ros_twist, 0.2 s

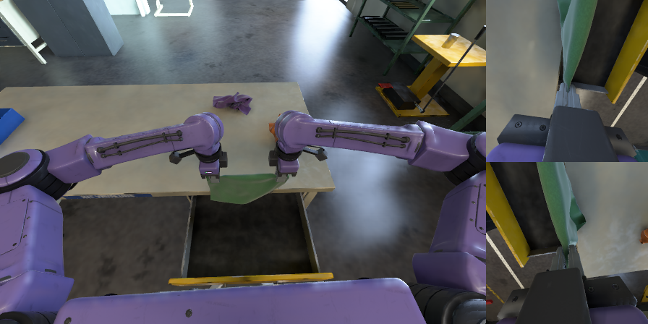R 427 -140 962, 0 0 -100, 100 -3 0, 11. L 433 69 962, 0 0 -100, -100 3 0, 5. Base. Head -3 54. Camera 122 -4 1475, 58 -3 -81, -5 -100 0

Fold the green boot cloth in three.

right_twist: {linear: {x: 0.015, y: 0.000, z: -0.001}, angular: {x: 0.00, y: 0.00, z: 0.00}}
right_gripper: {position: 0.007}
left_twist: {linear: {x: 0.013, y: -0.003, z: -0.002}, angular: {x: 0.00, y: 0.00, z: 0.00}}
left_gripper: {position: 0.007}
cmd_vel: {linear: {x: -0.020, y: 0.000}, angular: {z: 0.00}}
head: {pan: 0.00, tilt: 0.00}
